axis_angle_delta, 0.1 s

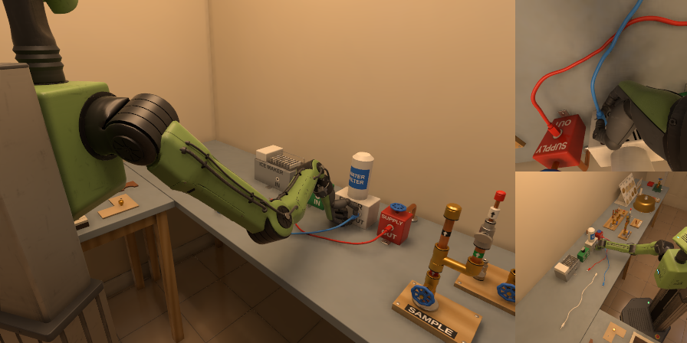R 503 -598 48, 16 -95 -25, 12 27 -95, 3, tips 18 34 107, 19 58 108, 6 45 63, -10 43 56. Base. Camera -377 -498 567, 89 24 -40, 26 -97 0

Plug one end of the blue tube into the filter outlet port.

position: 0.5 -0.4 0.1; rotation: 0.33 -0.81 -0.49 0.4; gripper: 0.0; thumb: 0.4 3.2 -2.7; index: 0.7 -2.9 -2.7; middle: 0.0 0.0 0.1; ring: 0.0 0.0 0.0
base: 0.0 0.0 0.0
